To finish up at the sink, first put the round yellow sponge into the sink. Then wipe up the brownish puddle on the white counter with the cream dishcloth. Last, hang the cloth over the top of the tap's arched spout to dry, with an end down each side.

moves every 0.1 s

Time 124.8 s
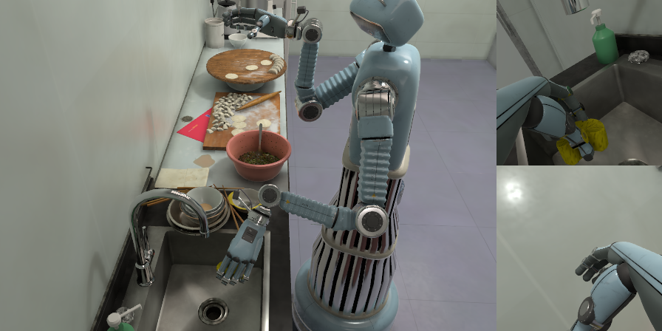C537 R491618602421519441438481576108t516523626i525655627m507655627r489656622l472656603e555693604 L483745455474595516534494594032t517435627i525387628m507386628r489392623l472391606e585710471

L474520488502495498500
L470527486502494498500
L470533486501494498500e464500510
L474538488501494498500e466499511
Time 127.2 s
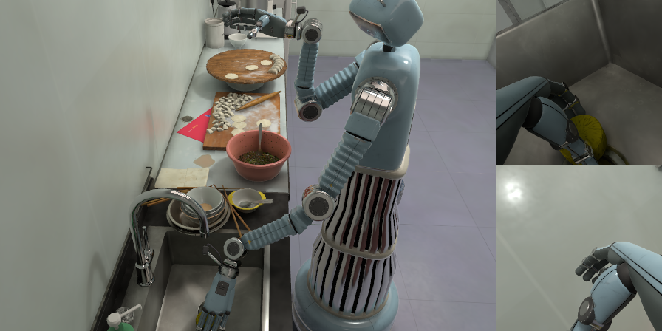C537 R490618602421519441438481576108t516523626i525655627m507655627r489656622l472656603e555693604 L466795447476596516523489597080t516458627i525362627m506363627r489366624l473363607e551710489

Lt500505500i500498500m500495500r500493498l500494499
Li500501500m500501500
Lt500498500i500501500
hold
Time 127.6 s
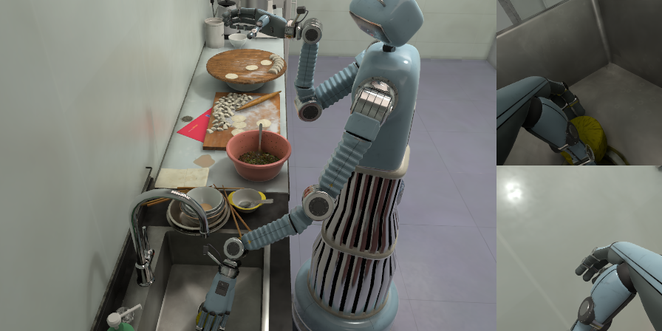C537 R490618602421519441438481576108t516523626i525655627m507655627r489656622l472656603e555693604 L466795447476596516523489597083t516461627i525362627m506361627r489361622l473358606e551710489

hold
hold
L500490500
L500479500
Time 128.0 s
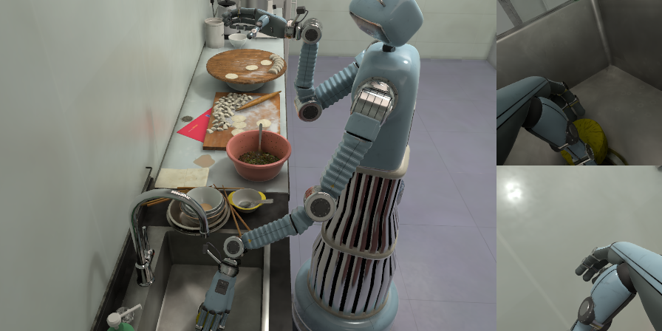C537 R490618602421519441438481576108t516523626i525655627m507655627r489656622l472656603e555693604 L466792447476596516522490597082t516460627i525362627m506361627r489361622l473358606e552711488

L502469499500502500500
L504463499500505501500e528501479
L507461499499511502500e534498472
L509462499498516502500
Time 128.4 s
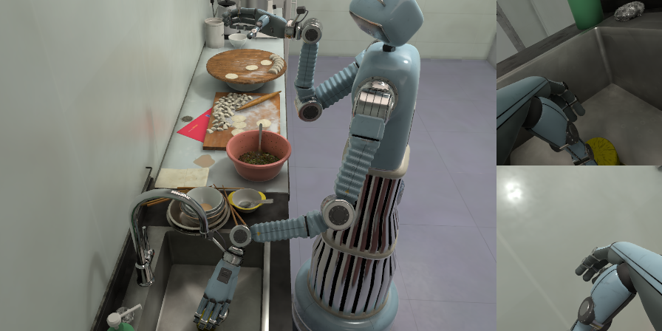C537 R490618602421519441438481576108t516523626i525655627m507655627r489656622l472656603e555693604 L468776446476596517534491594082t516460627i525362627m506361627r489361622l473358606e564711480

L511464501499518502500
L510465502499518502500t500494500i500506500m500506500r500506500l500505500
L509466505498519502500t500488500i500512500m500513500r500512500l500511500
L508468509498519502500t500488500i500512500m500512500r500512500l500511499
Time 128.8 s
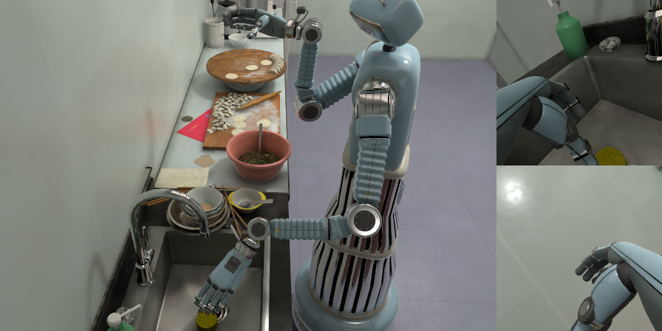C537 R490618602421519441438481576108t516523626i525655627m507655627r489656622l472656603e555693604 L473761448479596521558495581064t516451628i525371627m506371627r489370622l473367607e579706467

L507470514499518502500t500488499i500512500m500512500r500512500l500511499
L506472519499518502500t500499500i500501500m500501500r500506500e519478475
L505474523499519502500t500494500i500505500m500503500r500506500l500507500
L505475526499519502500i500505500m500505500r500504500l500505500
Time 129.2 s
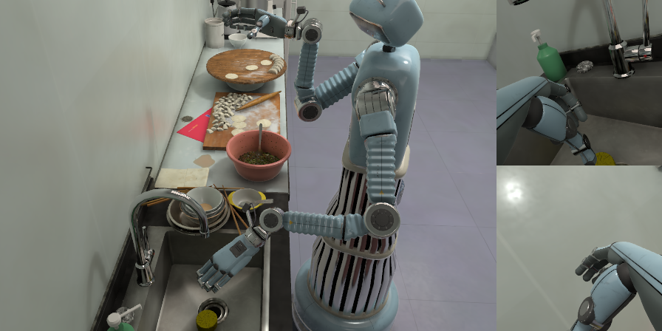C537 R490618602421519441438481576108t516523626i525655627m507655627r489656622l472656603e555693604 L475750457482596524578499563049t516443628i525378627m506377627r489379622l473377606e587698457

L504475527499518502500i500505500m500505500
L504475527499518502500t500501500i500501500m500500501
L504475527499519502500t500495499i500504500m500501500
L504475527499519502500t500499499i500502500m500502500
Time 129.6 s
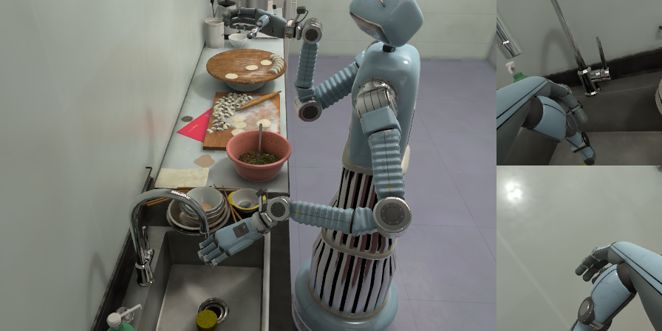C537 R491618602421519441438481576108t516523626i525655627m507655627r489656622l472656603e555693604 L477739469486596526592503539040t516439627i525383627m506380627r489381622l473379606e591688449

L504476528499518502500t500497500i500503500e499469483
L503476529499518502500t500501500i500499500e495468484
L502476534498518503500e491471487
L500476540498517503500e486478491
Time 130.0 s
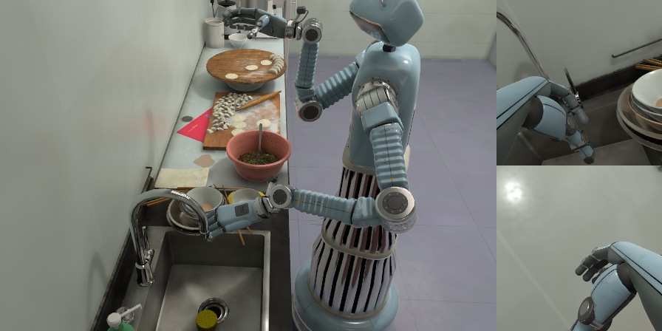C537 R491618602421519441438481576108t516523626i525655627m507655627r489656622l472656603e555693604 L479728483489596526599507513040t516439627i525383627m506382627r489381622l473379606e589675443

L497480545499514502500
L494484548499511503500
L492488550499507503500
L490492550499504503500
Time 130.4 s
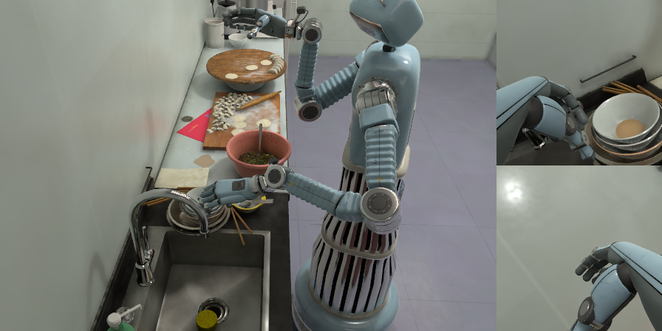C537 R491618602421519441438481576108t516523626i525655627m507655627r489656622l472656603e555693604 L476722504489596525599511499040t516439627i525383627m506382627r489381622l473379606e580676444

L488496551499502503500
L488498551500500503500
L487499551500499503500e468534531
L487500551500499502500
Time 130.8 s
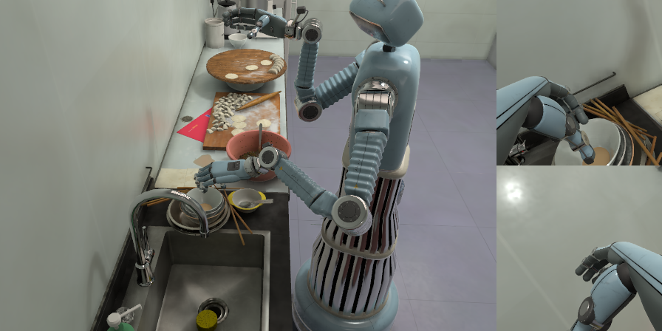C537 R491618602421519441438481576108t516523626i525655627m507655627r489656622l472656603e555693604 L471722526485596524599516499040t516439627i525383627m506382627r489381622l473379606e567692455

L487502550499499502500
L487504550499498503500
L487506551500499503500
L488508550500499503500
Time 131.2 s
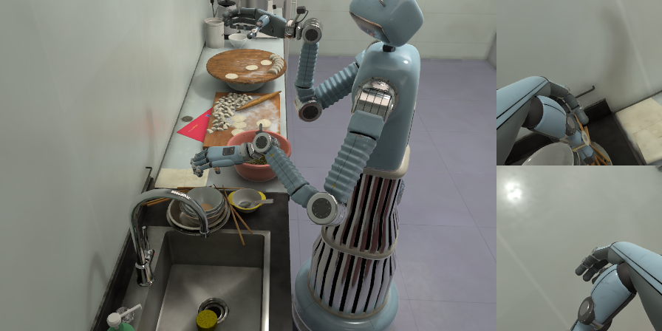C537 R491618602421519441439481576108t516523626i525655627m507655627r489656622l472656603e555693604 L465724549481595523598519501040t516439627i525383627m506382627r489381622l473379606e555705475

L487511549499499503500e481517545
L487513548499499503500e483513544
L488516545500499503500e488511543
L489517542500499503500e491508540
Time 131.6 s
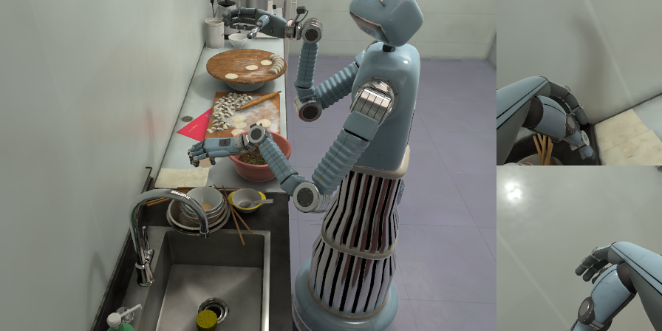C537 R490618602421519441438481576108t516523626i525655627m507655627r489656622l472656603e555693604 L459730569477595521597523503040t516439627i525383627m506382627r489381622l473379606e548711495

L490516535500499502500
L492513528500499502500
L494510519
L497507512
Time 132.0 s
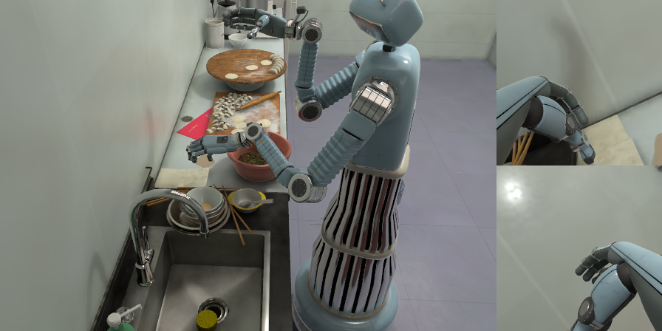C537 R491618603421519441438481576108t516523626i525655627m507655627r489656622l472656603e555693604 L456735581474594520597526504040t516439627i525383627m506382627r489381622l473379606e545713508

L499504505
hold
hold
hold
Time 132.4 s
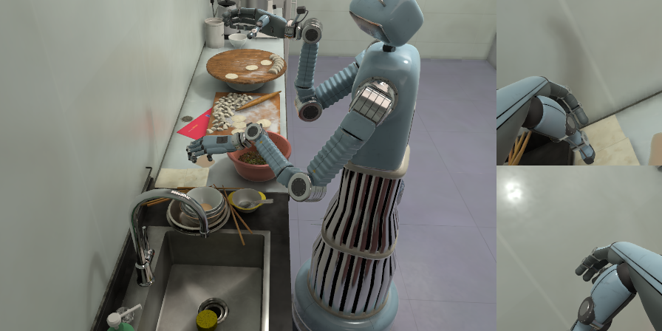C537 R491618602421519441438481576108t516523626i525655627m507655627r489656622l472656603e555693604 L456736581474594521597526503040t516439627i525383627m506382627r489381622l473379606e545713509

L500500500
L500502500500500499500
L499505500499501496500
L498509499499502493500
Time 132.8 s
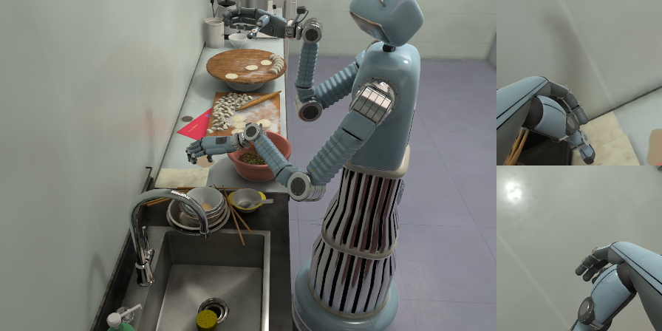C537 R491618602421519441438481576108t516523626i525655627m507655627r489656622l472656603e555693604 L456737581478596520598522502040t516439627i525383627m506382627r489381622l473379606e545712509

L498513498499502490500
L498516498499503488500
L497516498498503487500
L497516498498503488500
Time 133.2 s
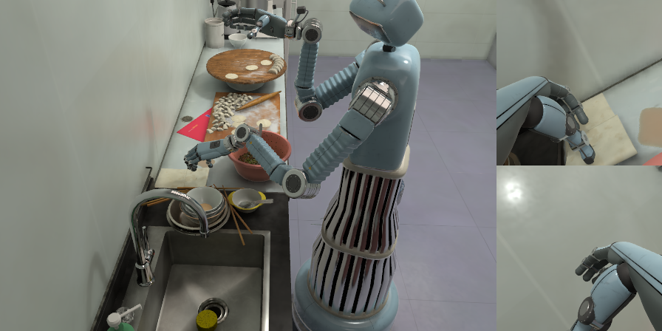C537 R491618602421519441438481576108t516523626i525655627m507655627r489656622l472656603e555693604 L455745580497598518600504498040t516439627i525383627m506382627r489381622l473379606e541710509

L498516499499503489500
L499516499499502492500
L499517499499501495500
L500517500500501497500
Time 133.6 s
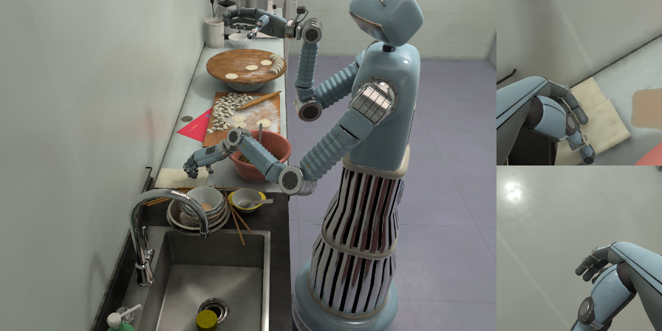C537 R491618602421519441438481576108t516523626i525655627m507655627r489656622l472656603e555693604 L455752580508598517600492495040t516439627i525383627m506382627r489381622l473379606e538708511

L500513500e499499500
L501509500
hold
hold
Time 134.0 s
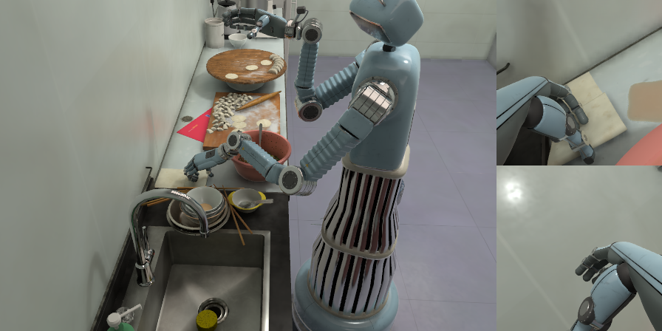C537 R491618602421519441438481576108t516523626i525655627m507655627r489656622l472656603e555693604 L455756580509598517600492495040t516439627i525383627m506382627r489381622l473379606e538708511

hold
hold
L500500500
L500503500
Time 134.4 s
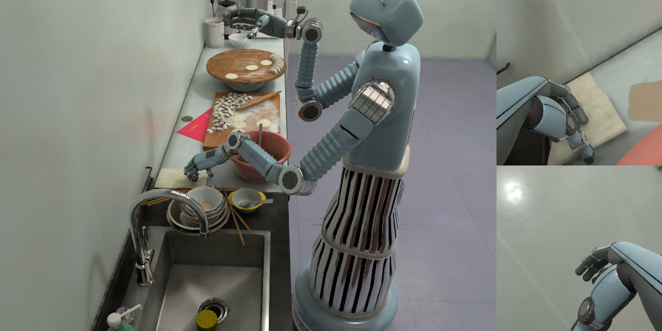C537 R491618602421519441438481576108t516523626i525655627m507655627r489656622l472656603e555693604 L455756580509598517600492495040t516439627i525383627m506382627r489381622l473379606e538708511

L501505500500500499500
L501505501
L501504501
L501505501
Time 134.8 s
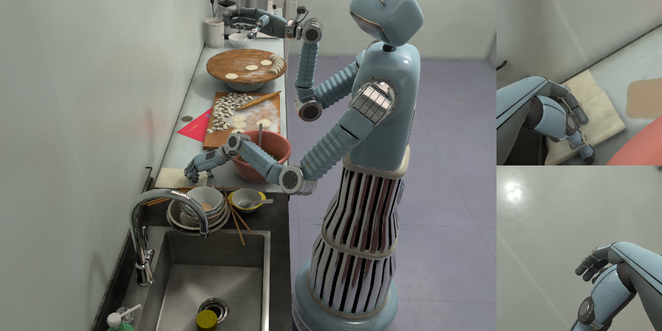C537 R491618602421519441438481576108t516523626i525655627m507655627r489656622l472656603e555693604 L456757580509598517599491495039t516439627i525383627m506383626r489382622l473379606e538708512

L501505500
hold
Lm501499502
Lr500500501
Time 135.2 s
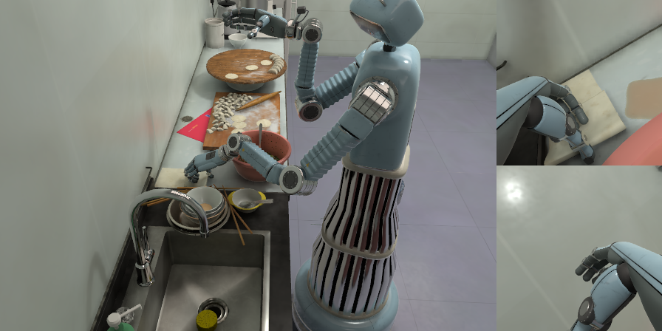C537 R491618602421519441438481576108t516523626i525655627m507655627r489656622l472656603e555693604 L455758580509598517600492495039t516439627i525383627m507383626r489382622l473379606e538708512

hold
Lm500499502
hold
L501505501
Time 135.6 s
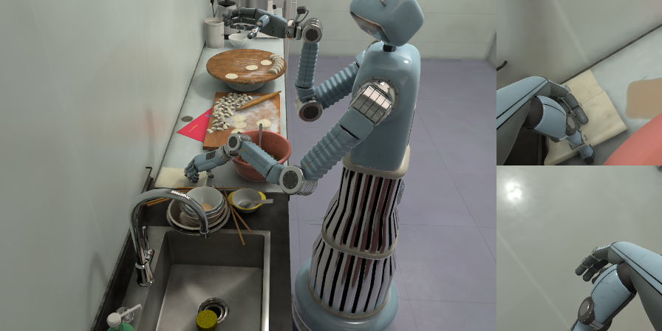C537 R491618602421519441438481576108t516523626i525655627m507655627r489656622l472656603e555693604 L455758580509598517600492495039t516439627i525383627m507384627r489382623l473379606e538708512

L503505509500499498500m500498502
L505505518500499497500
L505505525500499497500
L506504528500499496500
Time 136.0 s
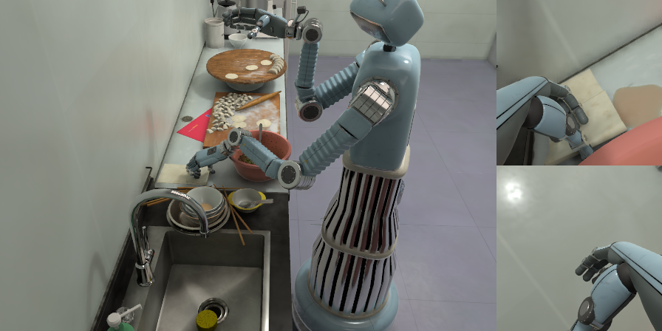C537 R491618602421519441438481576108t516523626i525655627m507655627r489656622l472656603e555693604 L457757589510598517599490496039t516439627i525383627m507383627r489382623l473379606e537708518

L507504529500499496500m500497502
L506504529500500496500
L506505529500500496500m500497502
L506505529500499496500
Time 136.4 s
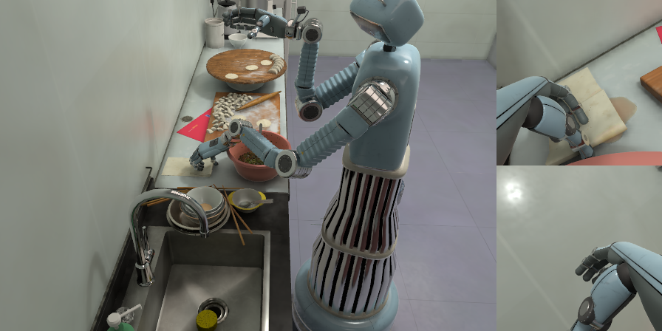C537 R491618602421519441438481576108t516523626i525655627m507655627r489656622l472656603e555693604 L459757601514597517599486497039t516439627i525383627m507383627r489382623l473379606e536705529

L507505529500499496500
L506505528r500500499
L504505521500504498500
L501505512500508500500
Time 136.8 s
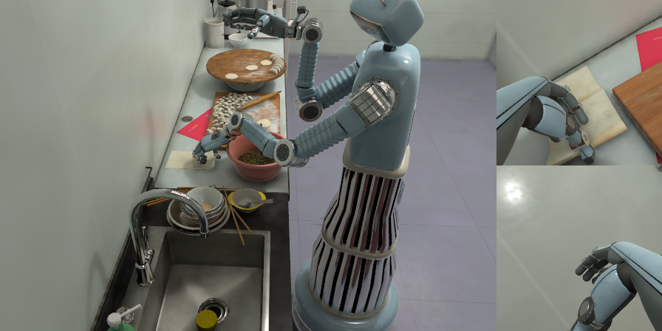C537 R491618603421518441438481576108t516523626i525655627m507655627r489656622l472656603e555693604 L461757612517597516599484494039t516439627i525383627m507383627r489382622l473379606e535702539

L499506502501512502500
L497506493501514503500
L497506488501515504500r500500501e495505472
L498506486501515503500m500496502
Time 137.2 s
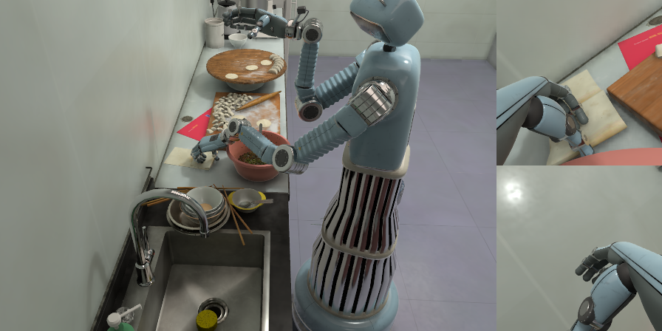C537 R491618603421518441438481576108t516523626i525655627m507655627r489656622l472656603e555693604 L459757610513598514596491473039t516439627i525383627m507383627r489382622l473379606e533703532

L502506483500515501500
L506506481500515499500m499496502
L508506480500516499500
L509506480500516499500m499499502
